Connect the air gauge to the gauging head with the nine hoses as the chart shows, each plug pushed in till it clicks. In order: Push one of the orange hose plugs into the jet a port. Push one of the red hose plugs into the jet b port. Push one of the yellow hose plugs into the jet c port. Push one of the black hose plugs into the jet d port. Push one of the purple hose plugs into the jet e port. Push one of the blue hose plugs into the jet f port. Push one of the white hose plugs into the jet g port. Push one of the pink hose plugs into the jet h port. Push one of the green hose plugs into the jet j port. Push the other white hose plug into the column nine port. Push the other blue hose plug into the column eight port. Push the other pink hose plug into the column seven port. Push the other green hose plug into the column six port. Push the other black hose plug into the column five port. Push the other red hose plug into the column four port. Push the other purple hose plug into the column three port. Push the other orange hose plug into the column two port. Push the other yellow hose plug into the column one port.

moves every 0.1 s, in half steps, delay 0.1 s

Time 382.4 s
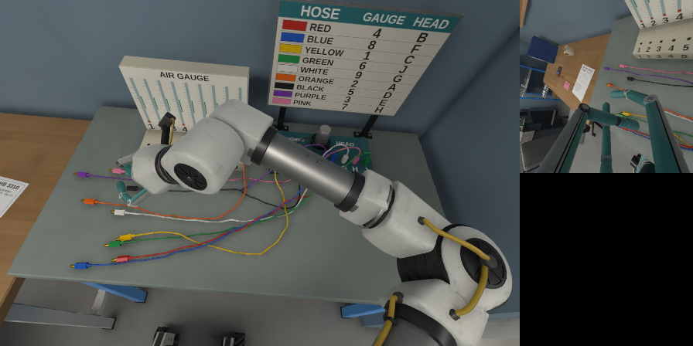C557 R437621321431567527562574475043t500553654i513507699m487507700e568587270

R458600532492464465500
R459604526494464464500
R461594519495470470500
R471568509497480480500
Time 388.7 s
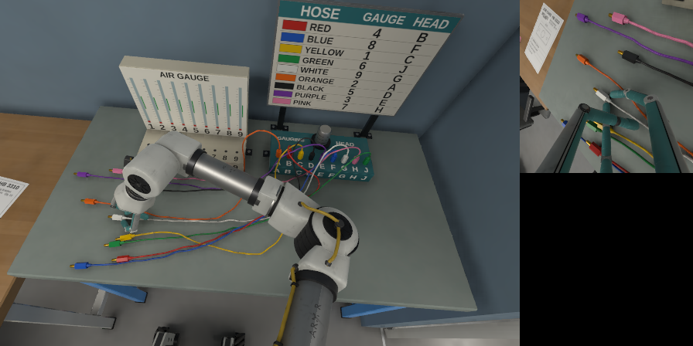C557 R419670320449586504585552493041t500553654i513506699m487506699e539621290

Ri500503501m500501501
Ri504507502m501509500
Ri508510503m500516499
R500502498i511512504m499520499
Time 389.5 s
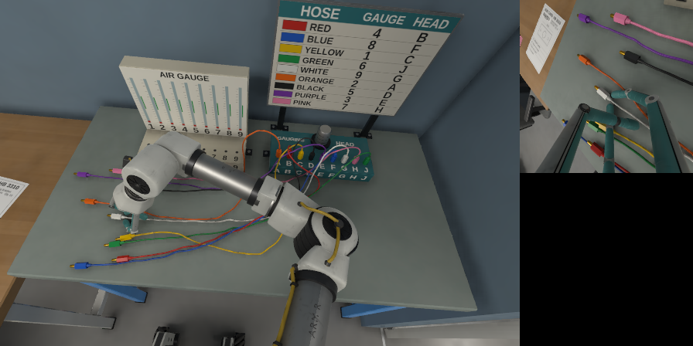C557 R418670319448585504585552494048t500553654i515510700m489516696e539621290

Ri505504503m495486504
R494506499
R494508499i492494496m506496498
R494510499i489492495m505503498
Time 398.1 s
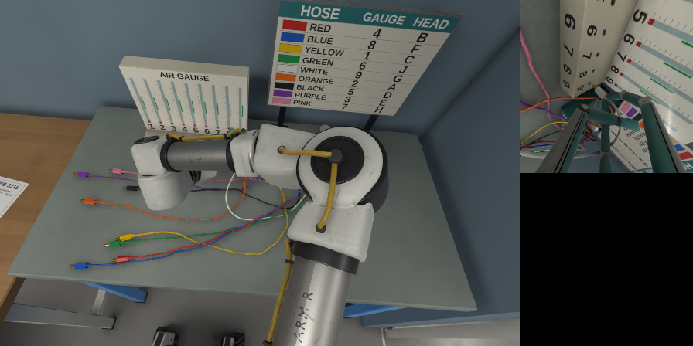C557 R493650370546544577517410541033t500553654i507503700m492502700e530567291

R491496496481500505500
R493498497482500504500
hold
R498504500
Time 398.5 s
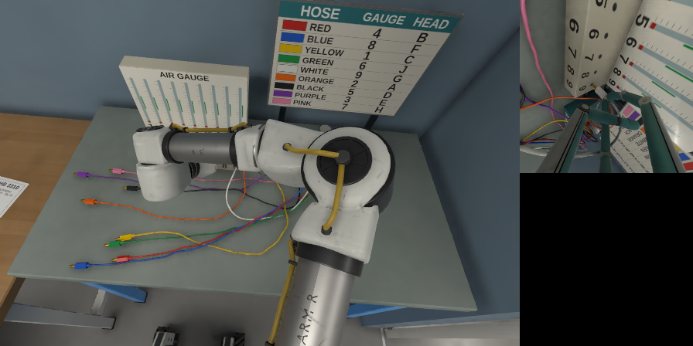C557 R492650370545551573519415549033t500553654i507503700m492502700e532566291

R500504502
R502504501
R502504501
R500506498
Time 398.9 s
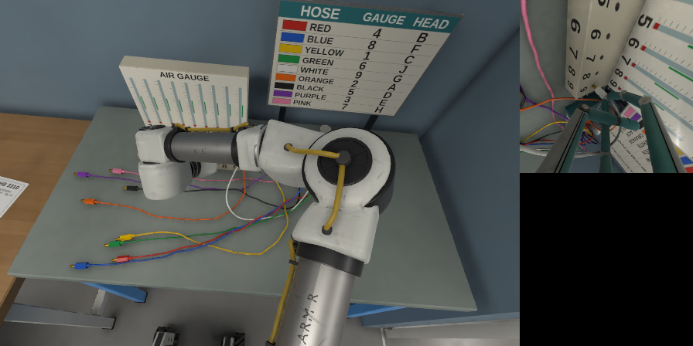C557 R493651370545552573519415549033t500553654i507503700m492502700e532567291

R497510497
R495510495
hold
hold
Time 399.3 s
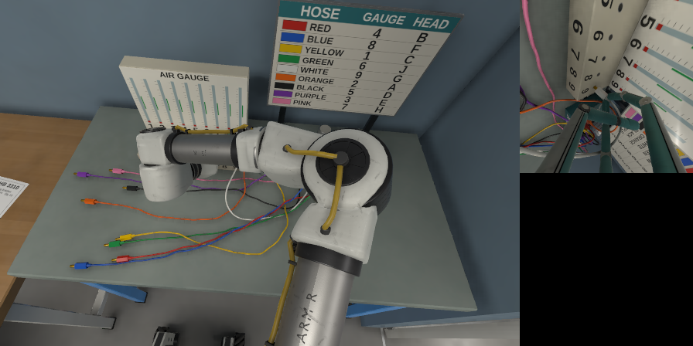C557 R492653370545552573519415549034t500553654i506505700m492504700e532568291

hold
R499514494496500511500
R500524490494500520500
R500530490496502519500
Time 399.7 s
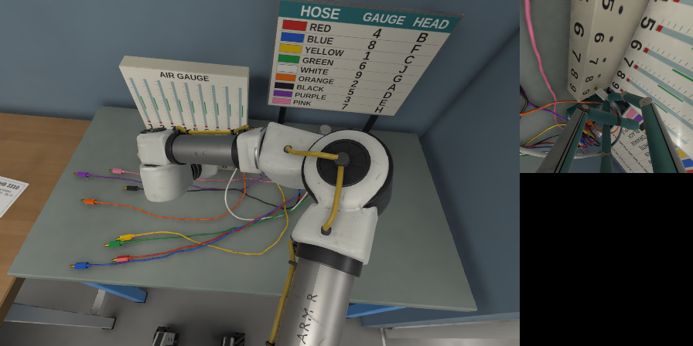C557 R492654370543553573521416549036t500554654i506507701m491506700e532568291

R498532492
R496534493497500505500i489491496m512490495
R497534495i490488496m512486495
R496532493i489489495m512487495
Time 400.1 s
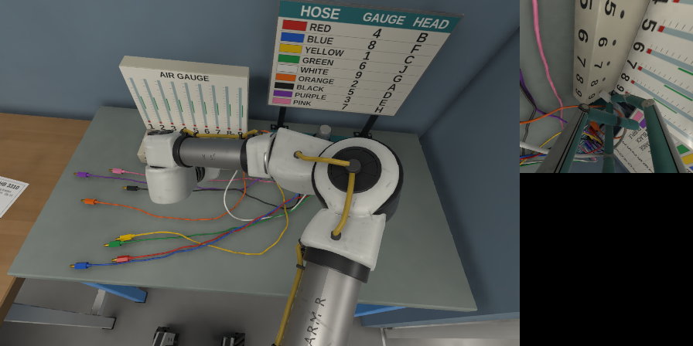C557 R492657368540556573527417549042t500553654i507513701m491512701e535570291

R498526492
R496524493
R496522493
hold
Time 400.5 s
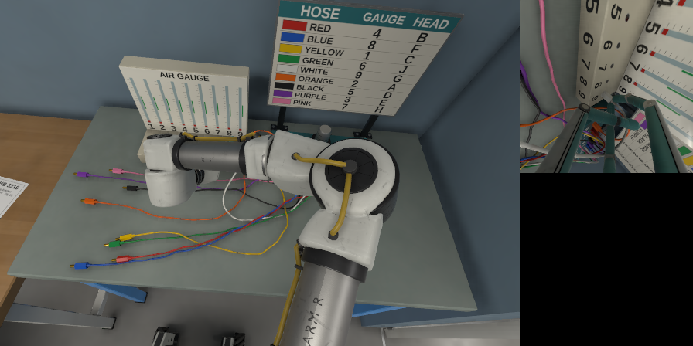C557 R491658368540556573527417549047t500553654i507517701m491516701e535571291

hold
R499518494
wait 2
R502506500
R505494505
R506484509
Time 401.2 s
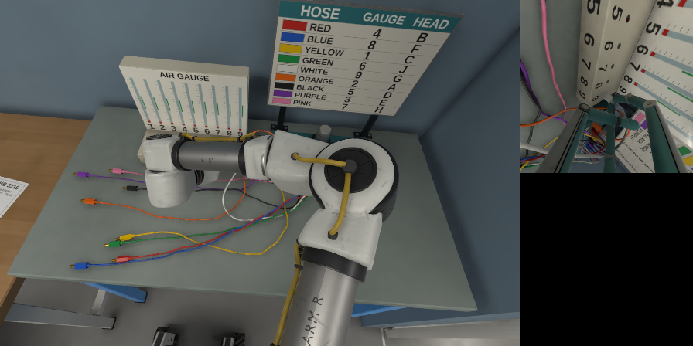C557 R491658368540556573527417549047t500553654i507517701m491516701e535571291

R506480509
R503484505
Ri488498496m511496496
Ri488501497m511500497
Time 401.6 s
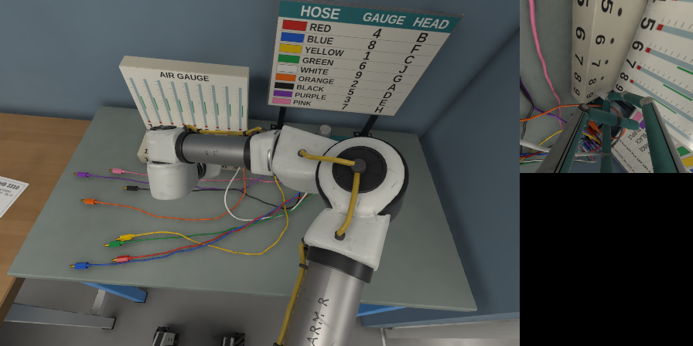C557 R492655369539557572527418550035t500553654i507505700m492504700e537570290

hold
hold
Ri507504500m493504500
Ri510506499m490506499
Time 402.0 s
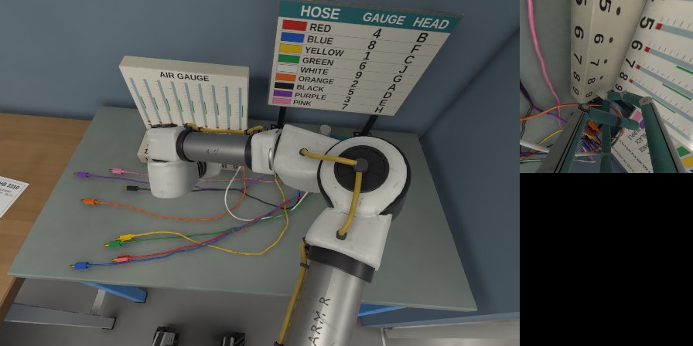C557 R493655370539558572527418551034t500553654i507505700m492504700e537569290

Ri513507499m487507499
R498498499i504502500m496502500
Ri498498500m503499501
Ri495497500
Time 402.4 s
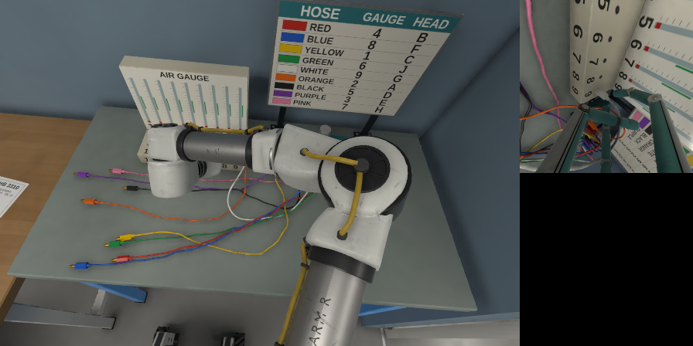C557 R493655370539558572527418551052t500553654i519511699m481510699e537569290

Rm504498500
Ri498499500
hold
hold
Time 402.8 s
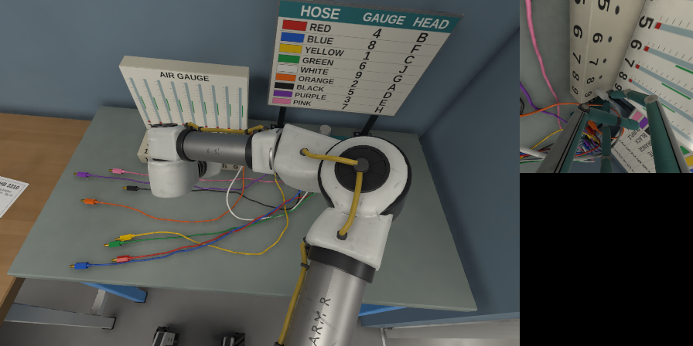C557 R493655370539558572527418551043t500553654i513508699m487508699e537569290

R497490495
R493478489
R485450479499502502500
R474426467493506504500
R456400451482514510500
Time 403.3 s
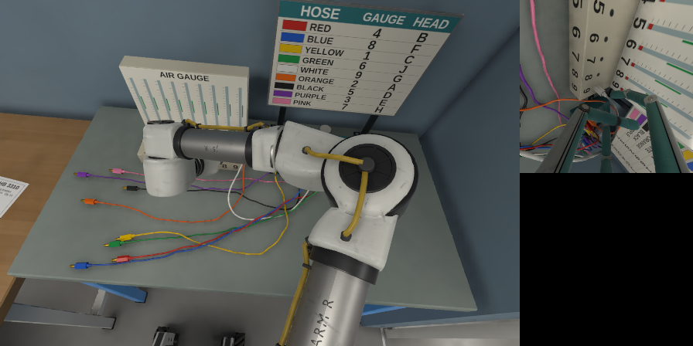C557 R491650368539558571528419551043t500553654i513508699m487508699e537567289

R438388434472524519500
R420392420461532527500
R407406409455538535500
R397430399452542542500
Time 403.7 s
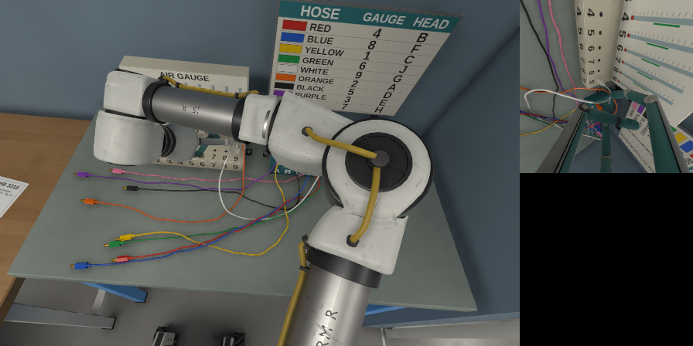C557 R481633355540574554546433558043t500553654i513508699m487507699e534559287

R389452394451546546500
R389480394454546550500
R392502396458544551500e487540522
R396522399463544554500e505552519
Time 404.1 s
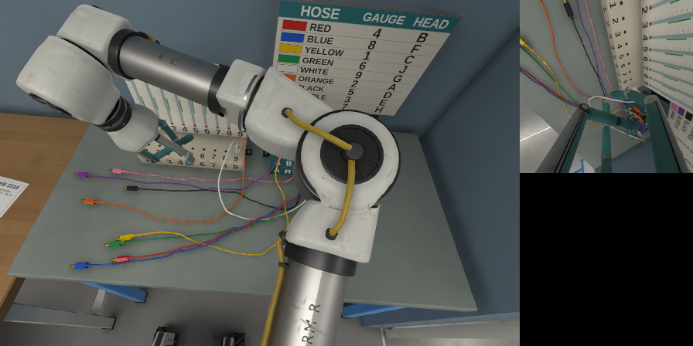C557 R461627335526594521576467556043t500553654i513508699m487507699e526559289

R399536400466544555500e522564517
R401552402470544558500
R404564405473544562500
R409576408478544563500
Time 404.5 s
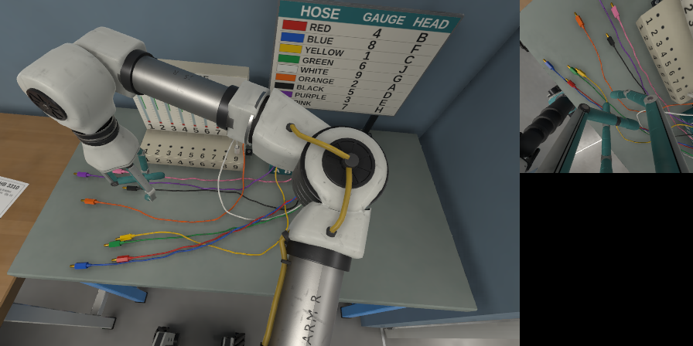C557 R444633319500600501592500540043t500553654i513508699m487507699e528568292

R414584411483542561500
R417590417488538554500
R423590423490530547500
R431582434494522534500
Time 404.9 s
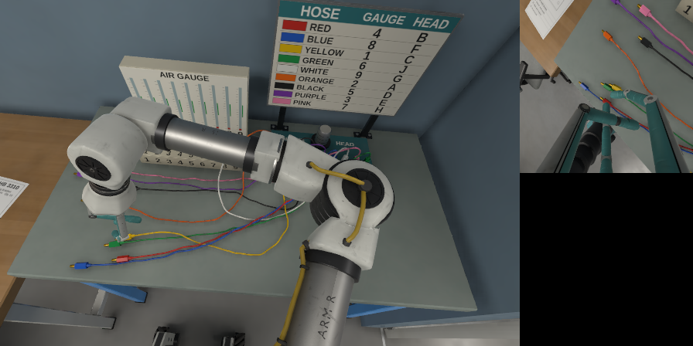C557 R424648302461592496591539512043t500553654i513508699m487507699e539585293

R443568449497514523500
R459546466
R475528479
hold
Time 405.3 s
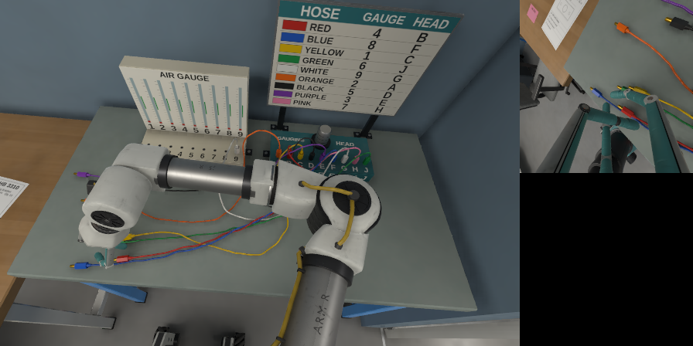C557 R414659294449586498586551504043t500553654i513508699m487507699e540597293

R495506495
hold
hold
hold
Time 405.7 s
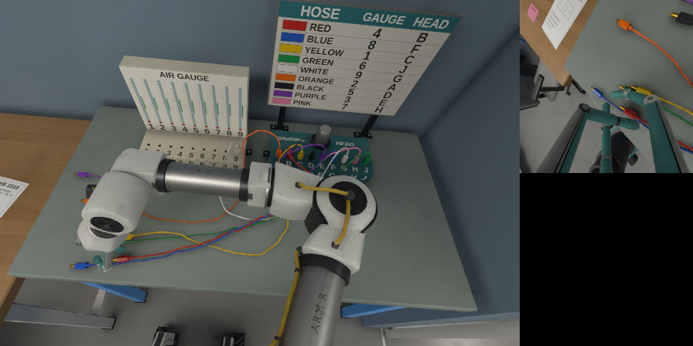C557 R413660293449586498586551504043t500553654i513508699m487507699e539598293

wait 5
R495504495
R488510491
R478518485
R468524479500498500500e473508508
R464530478e474510510
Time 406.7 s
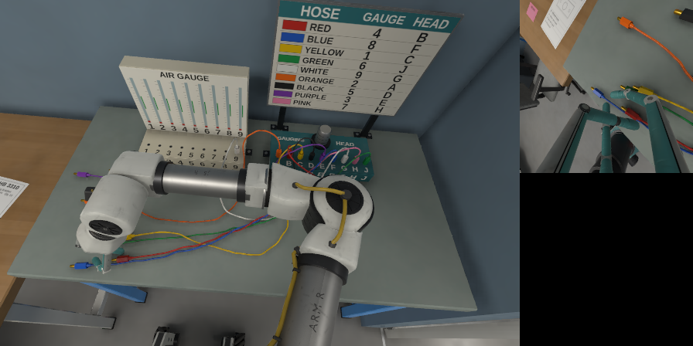C557 R412662292449586498586551504043t500553654i513508699m487507699e537598294

R466532477
R478532483
R485526489
R492520494
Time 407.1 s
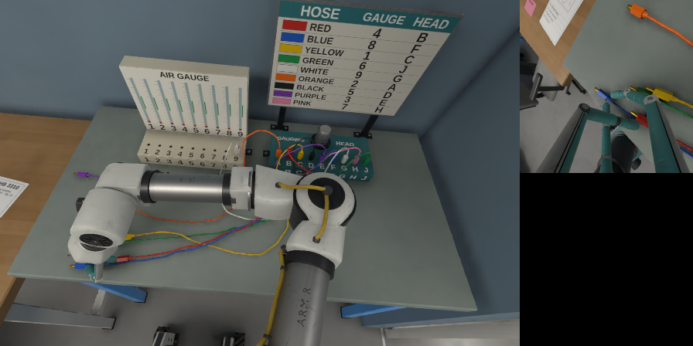C557 R407667289449586497586551505043t500553654i513508699m487507699e532600296

R497514497500500500500
hold
R500504498i501501501m499501501
Rm499503501
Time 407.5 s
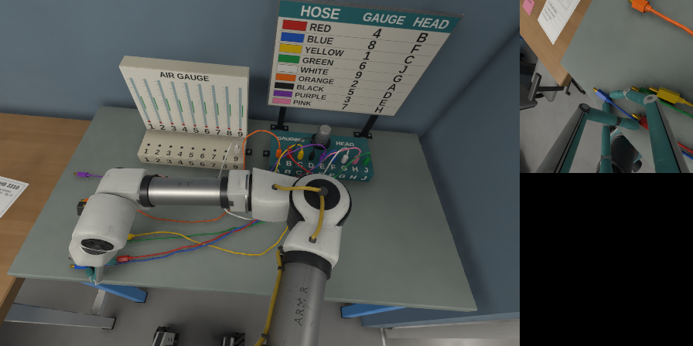C557 R406670288449586497586551505042t500553654i513506699m487506699e531602296

Ri502504502m499504502
Ri503505502m499506502
R498504499i503506502m498507502
Ri504507502m498508501
Ri488496498m512497497
Ri482492496m519493495
Ri484493496m516493496
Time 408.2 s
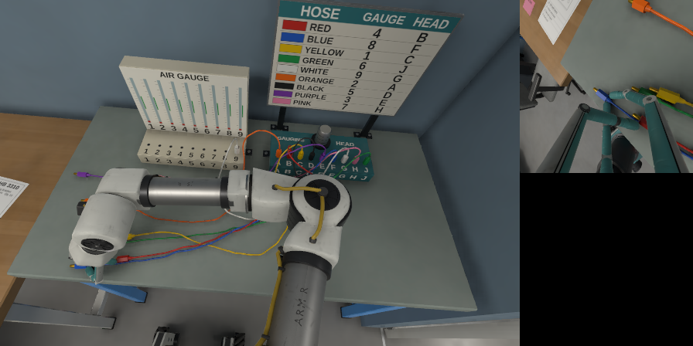C557 R406670288449586497586551505036t500553654i508505699m492506698e531602296

Ri490500498m511499498
Ri490503498
hold
hold
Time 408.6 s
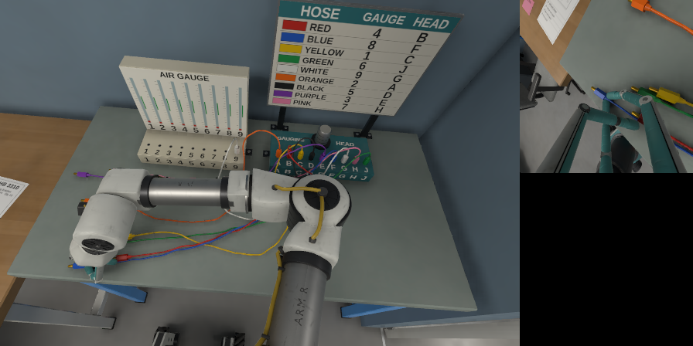C557 R406671288449586497586551505033t500553654i508502700m493503699e531602296

hold
hold
hold
hold
